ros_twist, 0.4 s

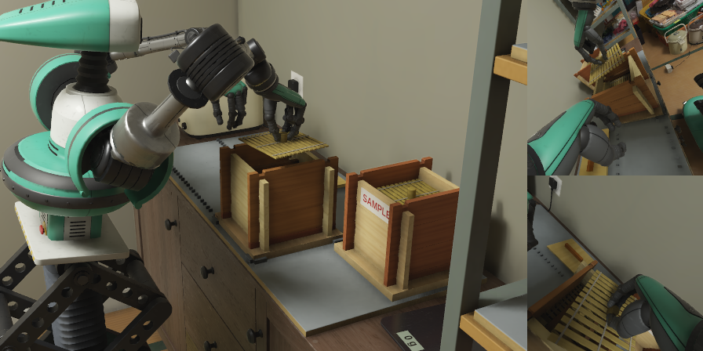R 450 -88 270, -1 -1 -100, 99 17 -1, 9, tips 15 34 124, 23 56 125, 6 60 125, -10 43 56, -22 42 51. L 414 152 227, -1 0 -100, -37 93 0, 27, tips 15 -26 125, 24 -67 126, 6 -68 126, -10 -40 66, -21 -39 59. Base. Camera -234 -1419 842, 39 82 -41, 90 -43 0

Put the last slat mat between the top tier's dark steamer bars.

right_twist: {linear: {x: 0.002, y: 0.055, z: -0.043}, angular: {x: 0.00, y: 0.00, z: -0.37}}
right_gripper: {position: 0.000}
right_thumb: {thumb_x: 0.000, thumb_y: 0.000, thumb_z: 0.000}
right_index: {index_x: 0.000, index_y: 0.000, index_z: 0.000}
right_middle: {middle_x: 0.000, middle_y: 0.000, middle_z: 0.000}
right_ring: {ring_x: 0.000, ring_y: 0.000, ring_z: 0.000}
right_little: {little_x: 0.000, little_y: 0.000, little_z: 0.000}
left_twist: {linear: {x: 0.000, y: 0.000, z: 0.000}, angular: {x: 0.00, y: 0.00, z: 0.00}}
left_gripper: {position: 0.027}
left_thumb: {thumb_x: 0.000, thumb_y: 0.000, thumb_z: 0.000}
left_index: {index_x: 0.000, index_y: 0.000, index_z: 0.000}
left_middle: {middle_x: 0.000, middle_y: 0.000, middle_z: 0.000}
left_ring: {ring_x: 0.000, ring_y: 0.000, ring_z: 0.000}
left_little: {little_x: 0.000, little_y: 0.000, little_z: 0.000}
cmd_vel: {linear: {x: 0.000, y: 0.000}, angular: {z: 0.000}}
